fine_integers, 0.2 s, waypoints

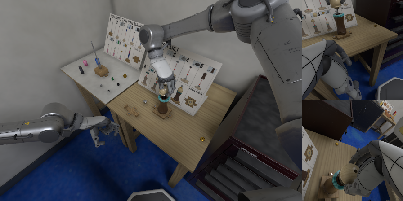R 570 -118 184, 0 0 -100, -93 -37 0, 47, tips 13 19 134, 26 82 135, 7 82 135, -11 47 60. L 400 145 63, -39 -28 -88, -58 81 0, 27, tips 15 -21 122, 17 -81 123, 7 -47 80, -11 -43 71. Base. Camera 133 -7 624, 64 -7 -76, -11 -99 0
56986,-11838,18398,25982,-17616,6,4724,1334,1862,13392,2612,8219,13519,709,8192,13533,-1079,4676,6015,40012,14483,6281,8154,-25267,2124,2705,1477,-2068,12222,1653,-8107,12319,693,-4678,8015,-1092,-4345,7126,0,0,0

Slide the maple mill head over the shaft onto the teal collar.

56994,-11799,18180,25981,-17611,16,3233,1334,3061,13187,2537,7773,13443,700,7588,13401,-1078,4616,6027,40009,14521,6270,8160,-25268,2117,2750,1481,-1997,12225,1641,-8155,12350,694,-4678,8024,-1091,-4338,7125,-8,-10,2
